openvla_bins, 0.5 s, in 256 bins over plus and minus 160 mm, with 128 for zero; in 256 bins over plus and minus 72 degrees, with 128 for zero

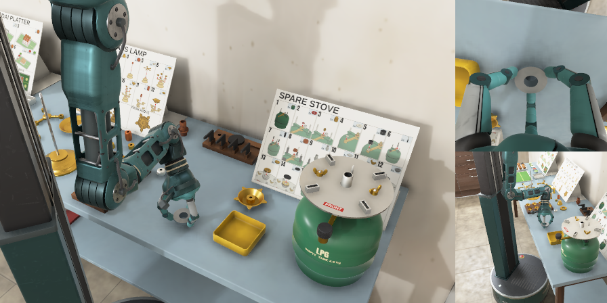R -124 178 1239, -1 79 61, -60 -49 64, 52, tips 0 -35 153, 30 17 152, -29 17 152. Base. Camera 928, 0 -80 -61

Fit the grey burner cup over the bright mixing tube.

163 79 102 128 113 117 64 128 128 128 128 128 128 128 128 128 128 128 128
